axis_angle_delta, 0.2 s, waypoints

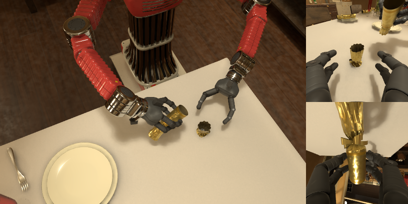R 736 -256 922, 23 70 -67, -97 20 -12, 39, tips 18 -29 146, 18 26 146, -18 27 146, -18 -28 146. L 758 -85 847, 48 -78 -41, -85 -52 0, 100, tips 18 58 146, 18 -58 146, -18 -58 146, -18 58 147. Camera 1039 -497 1748, -42 22 -88, 42 91 2

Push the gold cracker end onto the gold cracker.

right position: 0.0 0.0 0.0; rotation: -0.92 0.24 -0.30 0.1; gripper: 2.4; thumb: 0.0 1.1 -0.2; index: 0.0 -1.6 -0.4; middle: 0.0 -1.6 -0.4; ring: 0.0 1.7 -0.5
left position: 0.4 -0.7 -0.6; gripper: 9.0; thumb: 0.0 -0.6 0.0; index: 0.0 0.5 0.0; middle: 0.0 0.5 0.0; ring: 0.0 -0.5 0.0
